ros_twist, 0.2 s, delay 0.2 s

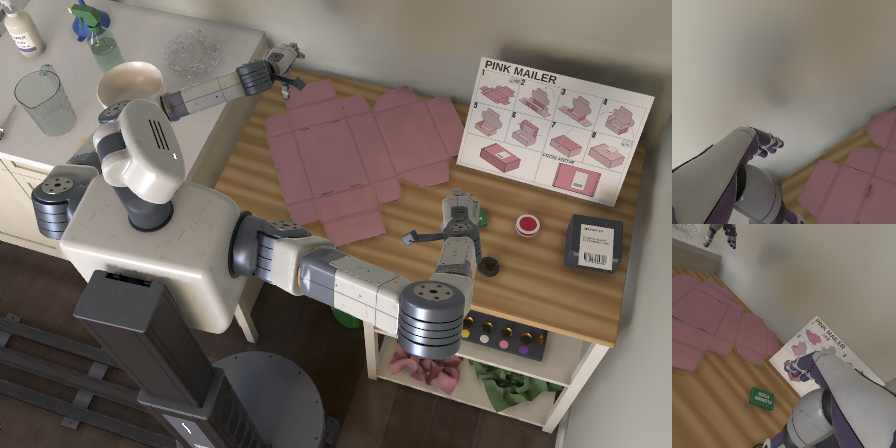R 342 -499 1033, 23 2 -97, 96 18 23, 96, tips 15 -12 123, 21 106 124, 4 106 125, -13 107 122, -28 104 102. L 703 -24 1030, 31 -3 -95, -95 6 -31, 96, tips 15 12 123, 21 -106 124, 4 -106 125, -13 -107 122, -28 -104 102. Base. Camera -503 -559 2399, 49 19 -85, 26 -96 -7

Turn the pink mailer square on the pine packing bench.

right_twist: {linear: {x: 0.150, y: 0.156, z: -0.081}, angular: {x: 0.00, y: -0.03, z: 0.09}}
right_gripper: {position: 0.096}
right_thumb: {thumb_x: 0.000, thumb_y: 0.000, thumb_z: 0.000}
right_index: {index_x: 0.000, index_y: 0.000, index_z: 0.000}
right_middle: {middle_x: 0.000, middle_y: 0.000, middle_z: 0.000}
right_ring: {ring_x: 0.000, ring_y: 0.000, ring_z: 0.000}
right_little: {little_x: 0.000, little_y: 0.000, little_z: 0.000}
left_twist: {linear: {x: 0.079, y: 0.063, z: -0.067}, angular: {x: -0.02, y: -0.29, z: -0.06}}
left_gripper: {position: 0.096}
left_thumb: {thumb_x: 0.000, thumb_y: 0.000, thumb_z: 0.000}
left_index: {index_x: 0.000, index_y: 0.000, index_z: 0.000}
left_middle: {middle_x: 0.000, middle_y: 0.000, middle_z: 0.000}
left_ring: {ring_x: 0.000, ring_y: 0.000, ring_z: 0.000}
left_little: {little_x: 0.000, little_y: 0.000, little_z: 0.000}
cmd_vel: {linear: {x: 0.000, y: 0.000}, angular: {z: 0.00}}
